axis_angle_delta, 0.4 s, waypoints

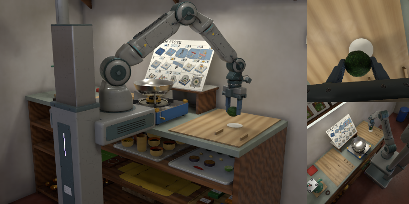R 548 -294 83, 0 1 -100, -24 -97 -1, 55. Base. Camera -896 -1044 508, 73 64 -23, 66 -75 0

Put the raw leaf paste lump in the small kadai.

position: -2.8 12.5 9.1; rotation: 0.23 0.97 0.10 0.2; gripper: 4.9
base: 0.0 0.0 0.0
